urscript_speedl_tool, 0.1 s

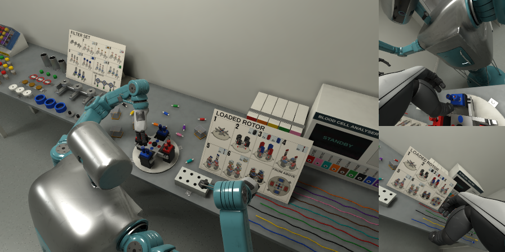R 161 781 400, 0 100 0, 71 0 71, 51, tips 15 14 124, 21 79 125, 4 80 125. L -204 909 761, 2 100 -2, -16 3 99, 41, tips 15 -19 124, 21 -75 125, 4 -75 125. Base. Camera 1092, 0 74 68, 100 0 0

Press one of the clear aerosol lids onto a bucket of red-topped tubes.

speedl(in_tool([0.000, 0.000, 0.000, 0.00, 0.00, 0.00]), a=5) # right
rq_move(121) # right
set_thumb([0.000, 0.000, 0.000]) # right
set_index([0.000, 0.000, 0.000]) # right
set_middle([0.000, 0.000, 0.000]) # right
speedl(in_tool([0.076, 0.252, 0.042, 0.02, 0.04, -0.91]), a=5) # left
rq_move(120) # left
set_thumb([0.000, 0.000, 0.000]) # left
set_index([0.000, 0.000, 0.000]) # left
set_middle([0.000, 0.000, 0.000]) # left
set_base([0.000, 0.000, 0.00])
